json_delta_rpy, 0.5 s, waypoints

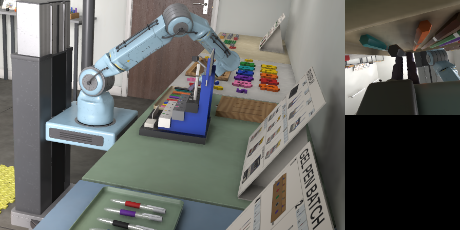R 415 203 33, -72 0 -69, 1 -100 -1, 8. Base. Camera 667 -1573 494, -17 93 -31, 97 21 9

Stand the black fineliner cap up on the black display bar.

{"arm": {"position": {"x": 3.4, "y": -26.5, "z": 83.1}, "rotation": {"roll": 0.2, "pitch": -4.8, "yaw": -0.2}, "grip": 0.00}, "base": {"forward": 0.0, "left": -0.2, "turn_left": 0.0}}
